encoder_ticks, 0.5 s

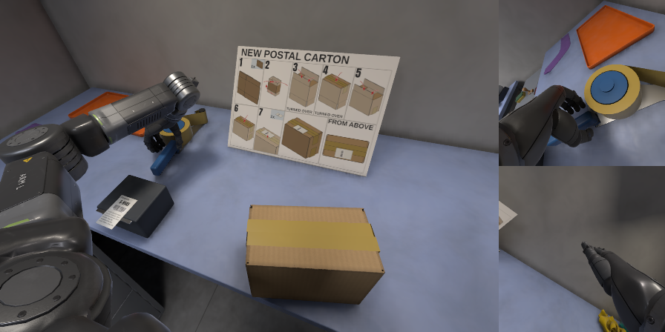R joints 93 74 -61 114 65 -49 33, 559 -297 1114, 56 15 -82, 79 21 58, 28, tips 55 104 74, 26 140 101, 4 153 102, -17 145 98, -40 123 85. L joints 69 74 -63 81 50 -105 114, 418 630 839, 0 0 -100, 40 -92 0, 44, tips 15 -17 124, 21 -76 126, 4 -76 125, -12 -77 121, -27 -79 110. Torso joints 214. Base. Head 37 39. Camera 120 53 1303, 54 47 -70, 60 -80 -7
3105,2890,1354,3346,2788,1494,2428,28,55,104,74,26,140,101,4,153,102,-17,145,98,-40,123,85,2830,2891,1328,2965,2612,851,3350,44,15,-17,124,21,-76,126,4,-76,125,-12,-77,121,-27,-79,110,214,0,0,2048,2468,2492

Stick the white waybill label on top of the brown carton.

3103,2890,1353,3346,2786,1496,2429,28,55,104,75,27,143,97,4,154,102,-17,144,98,-40,125,84,2926,2898,1342,2976,2601,756,3286,44,15,-17,124,21,-76,126,4,-76,125,-12,-78,122,-27,-79,110,215,0,0,2048,2467,2492
